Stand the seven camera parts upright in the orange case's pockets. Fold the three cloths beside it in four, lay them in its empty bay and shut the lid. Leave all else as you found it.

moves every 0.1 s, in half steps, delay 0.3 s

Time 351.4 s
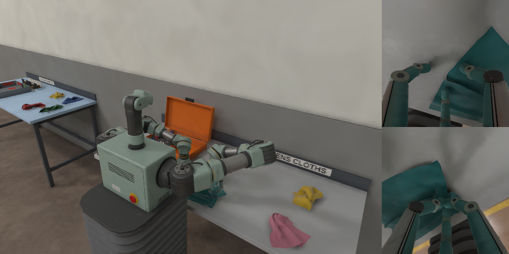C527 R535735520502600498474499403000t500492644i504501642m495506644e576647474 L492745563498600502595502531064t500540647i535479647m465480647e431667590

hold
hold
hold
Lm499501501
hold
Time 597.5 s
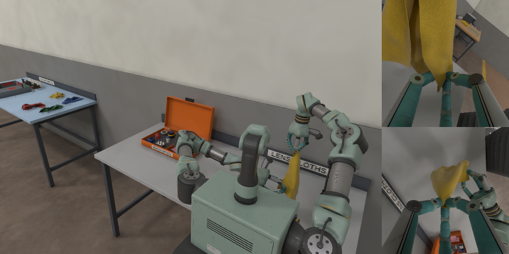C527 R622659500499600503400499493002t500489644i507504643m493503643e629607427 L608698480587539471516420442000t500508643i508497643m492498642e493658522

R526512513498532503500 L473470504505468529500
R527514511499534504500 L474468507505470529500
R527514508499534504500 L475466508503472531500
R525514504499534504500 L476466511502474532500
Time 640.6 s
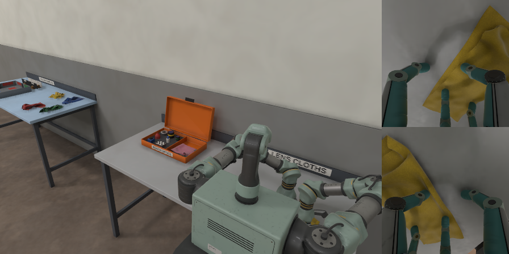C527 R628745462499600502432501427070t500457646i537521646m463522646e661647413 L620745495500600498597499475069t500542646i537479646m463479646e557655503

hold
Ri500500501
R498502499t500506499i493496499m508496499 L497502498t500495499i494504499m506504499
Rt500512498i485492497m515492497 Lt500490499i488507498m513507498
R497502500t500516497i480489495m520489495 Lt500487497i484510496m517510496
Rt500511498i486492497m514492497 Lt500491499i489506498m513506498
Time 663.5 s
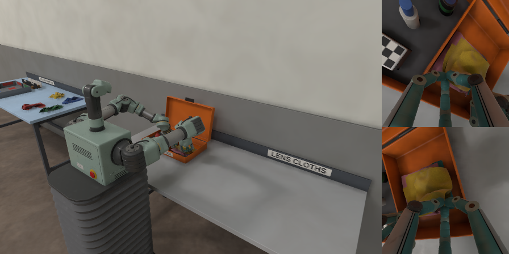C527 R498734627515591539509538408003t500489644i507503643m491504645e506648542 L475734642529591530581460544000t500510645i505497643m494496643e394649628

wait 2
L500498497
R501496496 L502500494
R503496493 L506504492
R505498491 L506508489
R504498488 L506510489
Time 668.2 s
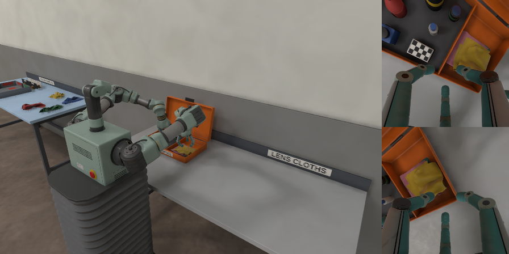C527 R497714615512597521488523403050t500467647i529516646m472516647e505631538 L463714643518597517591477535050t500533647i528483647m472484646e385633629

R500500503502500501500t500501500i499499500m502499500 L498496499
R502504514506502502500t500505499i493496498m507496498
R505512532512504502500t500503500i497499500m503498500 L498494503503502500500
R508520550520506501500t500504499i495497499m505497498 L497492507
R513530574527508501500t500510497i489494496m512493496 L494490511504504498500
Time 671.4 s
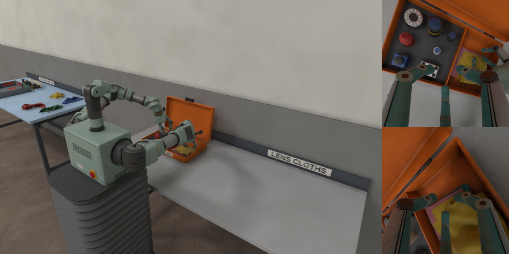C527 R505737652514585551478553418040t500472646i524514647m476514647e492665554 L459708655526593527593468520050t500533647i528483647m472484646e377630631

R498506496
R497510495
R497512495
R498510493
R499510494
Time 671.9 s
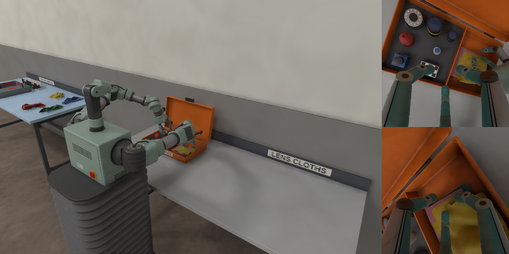C527 R505738652514585551478553418040t500472646i524514647m476514647e492665554 L459708655526593527593468520050t500533647i528483647m472484646e377630631

R499508494
R499506494
R498504493
R498502493
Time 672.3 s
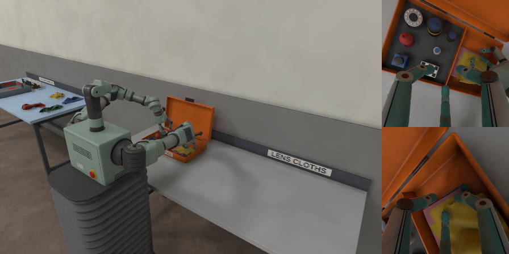C527 R505740652513585551478553418040t500472646i524514647m476514647e491667554 L459708655526593527593468520050t500533647i528483647m472484646e377630631

hold
hold
hold
R497498498t500497500i502502500m497503500
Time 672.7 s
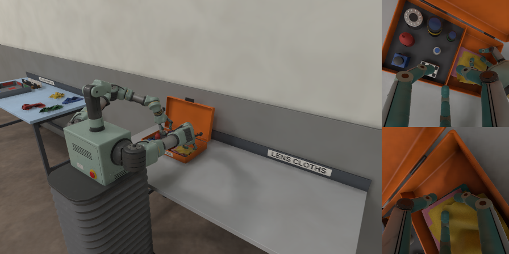C527 R505741652513585551478553418039t500472646i524513647m476513647e491668554 L459708655526593527593468520050t500533647i528483647m472484646e377630631

R496496499t500496500i504503500m496504500
R493496499t500496500i505504500m494505500
R493496499t500496500i505504500m493505500
R493496499t500496500i506505500m492506501
R493494499t500496500i507505500m491506501
R493494499t500496500i507505500m492506501
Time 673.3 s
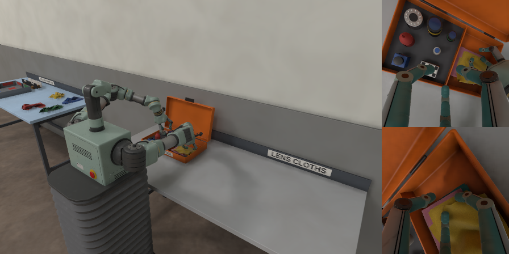C527 R505741652513585551478553418045t500469646i527515646m474515646e490668555 L459708655526593527593468520050t500533647i528483647m472484646e377630631

R493496499t500498500m492506501
R494496498i504503500
hold
Ri501502501m496503501
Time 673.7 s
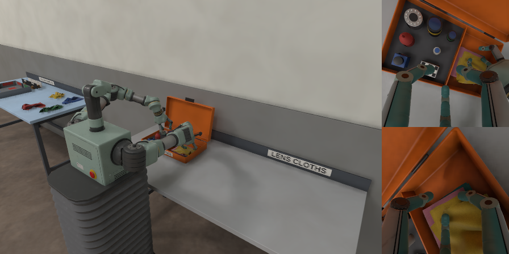C527 R504740653513585551478553418057t500464646i532519646m468518646e489668555 L459708655526593527593468520050t500533647i528483647m472484646e377630631

Ri501501501m497502501
R497498495i500501501m498502502
Ri499500501
Rt500496500i503502500m495504501
R495498496m494504501
R494498498t500495500i504503500m493505500
R493496499t500496500i505504500m492505500
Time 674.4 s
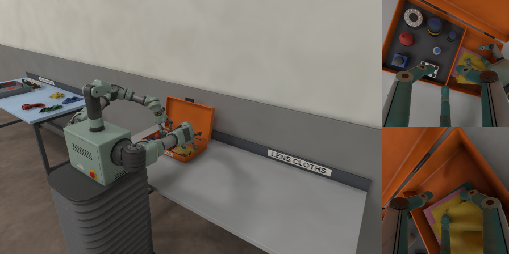C527 R503740653513585551478553418061t500463646i534520647m466520647e489668556 L459708655526593527593468520050t500533647i528483647m472484646e377630631

R493496499t500496500i506504500m491506500
R493496499t500496500i506504500m491506500
R493496499t500496500i507505500m491506500
R491498498t500496500i506504500m492505500
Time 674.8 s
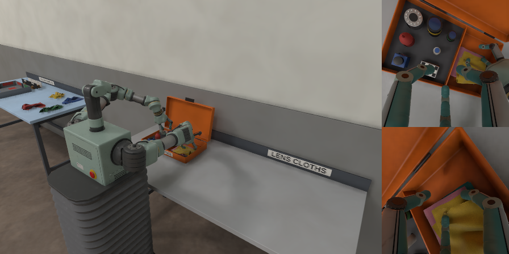C527 R503740654513585551478553418070t500458646i538522647m462522647e488668556 L459708655526593527593468520050t500533647i528483647m472484646e377630631

R491498498
hold
R495496496m497503500
R497490495i501501500
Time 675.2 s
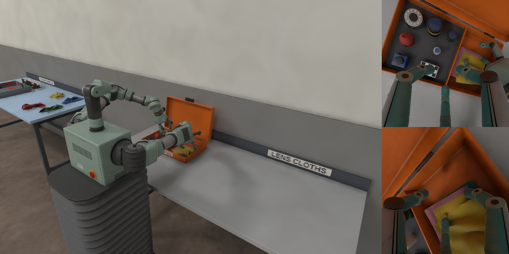C527 R502739654513585551478553418083t500453646i543525646m456525646e487668557 L459708655526593527593468520050t500533647i528483647m472484646e377630631

R497480495m499502500
R495470493i500500501
R496460492t500504500i497498500m502499500
R497454485t500512500i490494500m510494500
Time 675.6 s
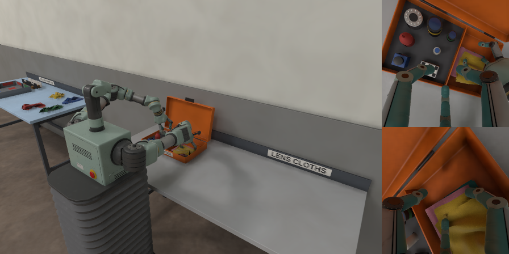C527 R502739655513585551478553418085t500452646i544526646m455526646e487667557 L459708655526593527593468520050t500533647i528483647m472484646e377630631

R499448476497500498500t500512500i490494500m510493500
R501444457494498495500t500511500i490494500m510493500
R501436442491496493500t500505500i491495500m510494500
R505432427488494493500t500503500i496497500m504498500
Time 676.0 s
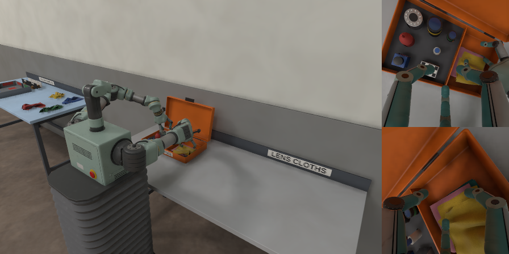C527 R501734654514585551478553418074t500459647i540523647m459524646e491662555 L459708655526593527593468520050t500533647i528483647m472484646e377630631

R502426420486494492500i496497500m504498500
R503426416486494492500t500502500e537414460
R503426416485494490500t500506498i493496498m507496498
R504428418483494492500t500501500i498499500m501499500
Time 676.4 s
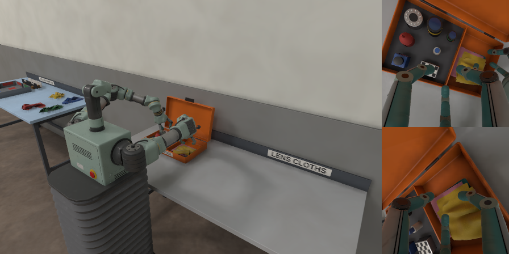C527 R502724646516587547482550415055t500467647i531518647m468518646e499649549 L459708655526593527593468520050t500533647i528483647m472484646e377630631

R504434424485494493500t500498500i500501500m501499500
R503446438488494496500
R501460454491496495500
R501476473i501500500
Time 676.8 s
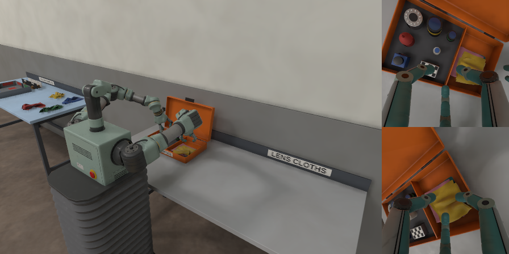C527 R503713633519589541487544411046t500470646i527515646m472516646e503636542 L459708655526593527593468520050t500533647i528483647m472484646e377630631

hold
hold
R498496496
hold
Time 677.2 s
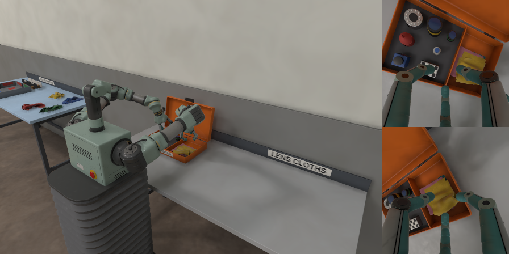C527 R503707627520590538490540409050t500467646i528517646m471516646e505630539 L460708654526593527593468520050t500533647i528483647m472484646e377630631

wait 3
R500498500
hold
hold
R498498499
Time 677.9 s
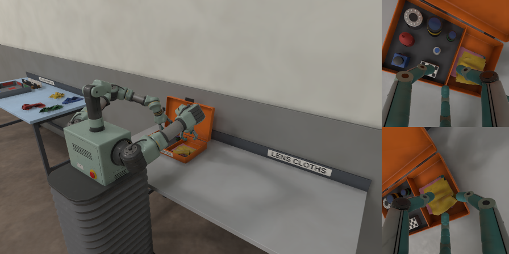C527 R503707626520591537490540409050t500467646i529516646m471516646e505630539 L460708655526593527593468520050t500533647i528483647m472484646e377630631

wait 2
R497494498t500491500i508505500m492505500 L498494499503502500500t500498500i497502499m502501500
R496490499501498498500t500488500i510506500m490506500 L498492503505504497500t500494498i492505497m507504498
R492484501501496496500 L497486510511506493500t500498499i497502499m502501499
R488478506502494494500i505503500 L495482516516510487500t500500501i501499500m500500501
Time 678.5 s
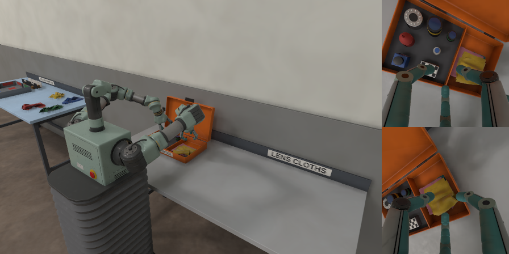C527 R503707627520591537490540409053t500465646i530517646m470517646e504630539 L460708655526593527593468519049t500533647i528484647m472484646e377630631

R483470509502492491500 L493474525522514482500t500502501m497498501
R478462511502490491500 L491470531527518478500m498499501
R473454514502486488500 L490466535530522475500
R469446516504484485500 L491464537533524475500i501500501
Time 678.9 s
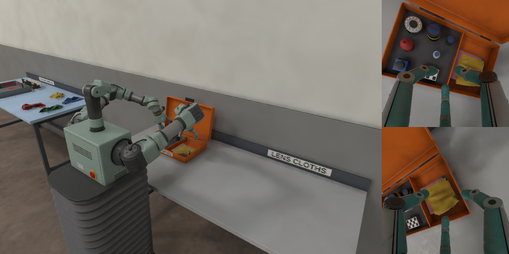C527 R502705628521590538493541409073t500455646i538522646m462522646e503629539 L459705657532589532592462513044t500531647i525485646m474485646e373630632

R465438521504482483500 L491464537534524473500
R463434521504482483500 L493464538534522473500
R461432523503482480500 L490464538532522472500e442528512
R461430523503480480500 L492464539532524472500
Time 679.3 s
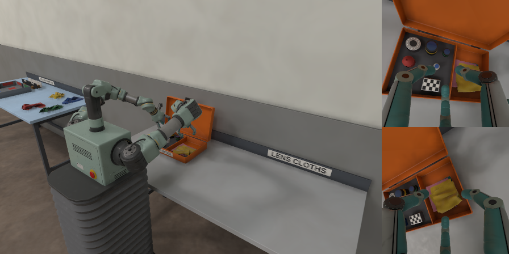C527 R498698630524588541502542409073t500455646i538522646m462522646e501625540 L458701663545579541587451497046t500531646i527484646m473485647e366630633

R460430524505480481500 L492464539532524472500
R461430523505480481500 L493466538534524473500
R461430523505480481500 L493466538534524473500
R463430524505480481500 L493466538534524473500
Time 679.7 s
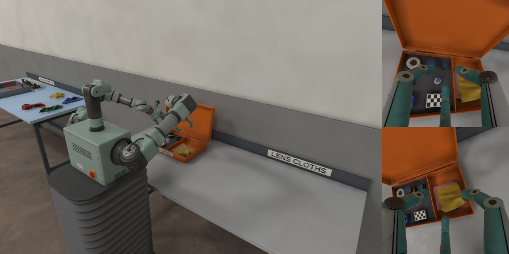C527 R492687635529584546518543411073t500455646i539522646m462522646e494617543 L458694671563561547576441475046t500531646i527484647m473485647e354635635

R461430523503480480500 L493466541534522473500e452580505
R461428523505480481500 L493468541534522473500e456592503
R461430523505480481500e471482508 L495470542534522473500e464604500
R461430523505480481500e458476510 L495470547534520473500e476604498
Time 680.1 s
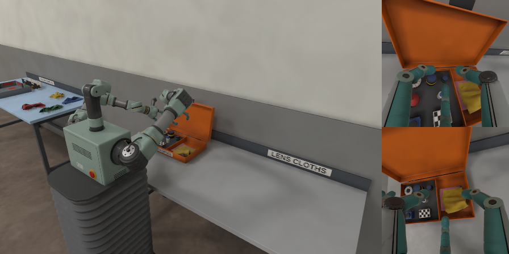C527 R486678639532580551530542414073t500455646i539522646m462522646e489613543 L457690676575545548565437457046t500531646i527484647m473485647e347642636

R464434523505482481500 L499464568533508478500e500596497
R465436521504482483500 L506456589532494482500e527584498
R471442518502484484500 L512452607531484487500e552576498
R473448514503486487500 L518454612530478488500e575572499
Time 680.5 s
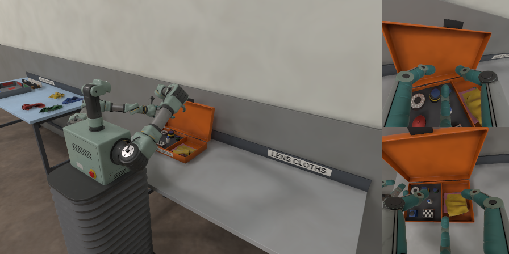C527 R480666644535575557544540420073t500455646i539522647m462522646e482607544 L457684685586524545549439438046t500531646i527484647m473485647e340660636

R480458509502488488500 L519462607526476490500e581564495
R484466508502490491500 L518470593522478492500e580554492
R488474506503494493500 L512478568515482494500e569540494
R490480503502496494500 L508484545511486496500e553528494
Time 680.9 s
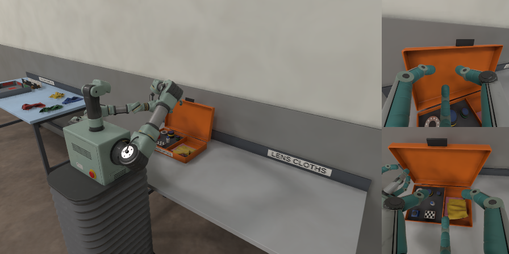C527 R476658647536572560553537424073t500455646i539522646m462522646e478604545 L459677700584512554551446433046t500531646i527484647m473485647e345668636

L504490524e537518496
Le525512497
hold
hold
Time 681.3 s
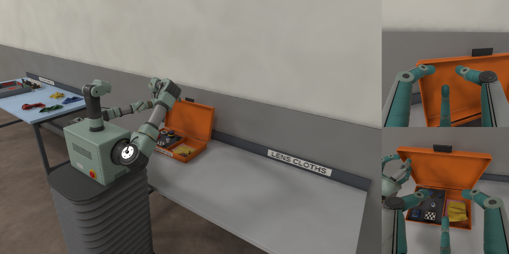C527 R474654648536569562557536426073t500455646i539522646m462522646e475602545 L461674712578504562555450434046t500531646i527484647m473485647e356675635

hold
hold
hold
hold
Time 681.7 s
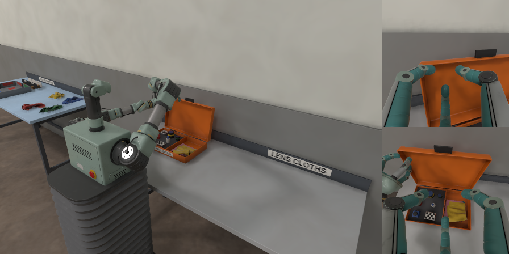C527 R474654648537569562557536426073t500455646i539522647m462522646e475602545 L461674713578504563556450434046t500531646i527484647m473485647e357676635

hold
L501494493
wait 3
L506494499
L513492506500502500500
L524490514500504500500
R502498494 L531488522500506500500
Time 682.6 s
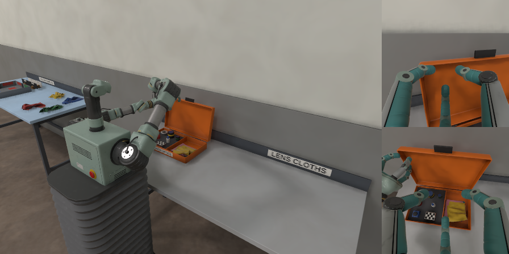C527 R474654648537569562557536426073t500455646i539522646m462522646e475602545 L461674713578504563556450434046t500531646i527484647m473485647e357676635

L534486525
L532486523500504500500
L529488521
L526490518
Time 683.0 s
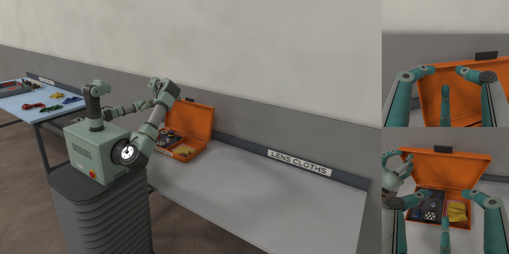C527 R474654648537569562557536426073t500455646i539522647m462522646e475602545 L465673716579504561554450433046t500531646i527484647m473485647e363671636

R498496496 L526494516
L526496513
L522496510
L518494507
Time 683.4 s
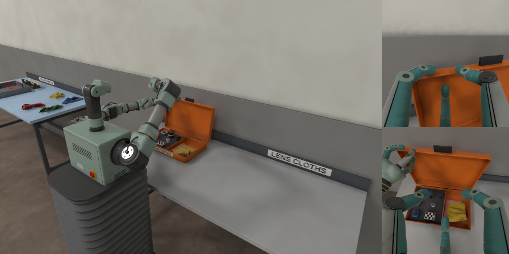C527 R474654648537569562557536426073t500455646i539522647m462522646e475602545 L470672720580504560553450432046t500531646i527484647m473485647e372665635

L512494502
hold
hold
hold
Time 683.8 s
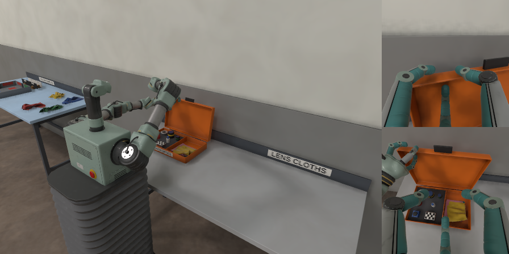C527 R474654648536569562557536426073t500455646i539522646m462522646e475602545 L474672723580504560553450432046t500531646i527484647m473485647e380662633

hold
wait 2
Lt500497500i497502500m502501500
Lt500497499i495503498m504502498
Lt500498500i498501500m502501500
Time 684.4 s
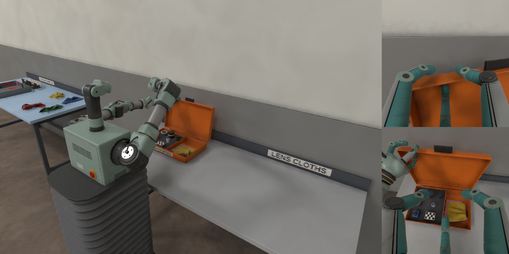C527 R474654648537569562557536426073t500455646i539522646m462522646e475602545 L474672723580504560553450432046t500531646i527484647m473485647e382661633

Lt500498499i496502499m504502499
Lt500498501i499501501m501500501
Lt500499500i498501500m502501500
L497498490t500495499i494503498m505503498
Lt500499500i498501500m501501500
Lt500496499i495503498m504502499
Lt500501501i500500501m499500501
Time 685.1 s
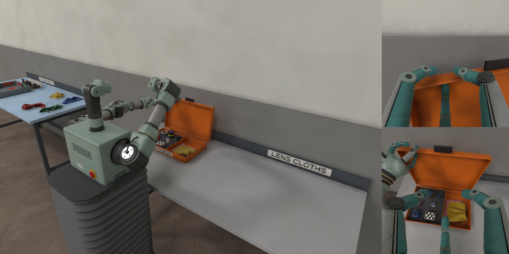C527 R474654648537569562557536426073t500455646i539522646m462522646e475602545 L474672723580504560553450432037t500527646i522487646m477487646e382661633

Lt500497499i496503499m504502499
Lt500501501i502499501m499499501
L497498490t500497499i497502499m503502499
Lt500499501i502499501m500500501
Lt500499500i498501500m502501500
Lt500500501i502499501m499500501
Lt500498499i497502499m503502499
Lt500498501i499500501m501501501
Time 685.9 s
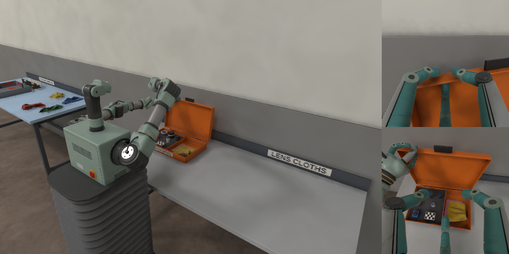C527 R474654648537569562557536426073t500455646i539522646m462522646e475602545 L474672723580504560553450432025t500522646i517490646m482490646e382661633

L497498490t500498499i498501499m502501499
Lt500495499i494503498m506503498
Lt500496500i498501500m503501500
Lt500498500i498501500m502501500
Lt500500501i501499502m499500502
Lt500499500i499501500m501501500
Lt500495498i495503497m505503497
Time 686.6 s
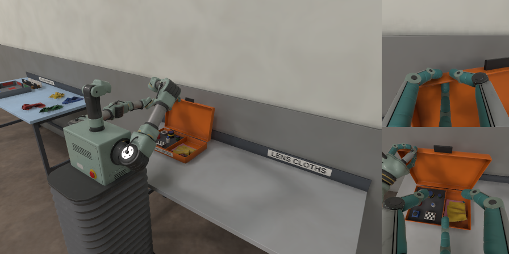C527 R474654648537569562557536426073t500455646i539522646m462522646e475602545 L474672723580504560553450432017t500517646i514492645m486492645e382662633

Lt500499500i499501500m501501500
Lt500497499i496502499m504502499
L497498490t500497499i495502499m504502499
Lt500498499i497501499m503501499
L497500490t500498499i498501499m502501499
Lt500498499i497501498m503502498
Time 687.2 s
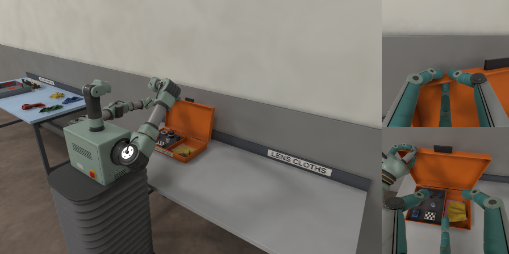C527 R474654648537569562557536426073t500455646i539522647m462522646e475602545 L474672723580504560553450432009t500514645i510494645m489494645e382662633

Lt500497499i496502498m504503498
L496500492t500496499i495502498m505503498
Lt500496498i494502497m505503497
Lt500495498i493503497m506503497
Li493503496m507504496
hold
hold
Li494501497
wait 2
L496498489
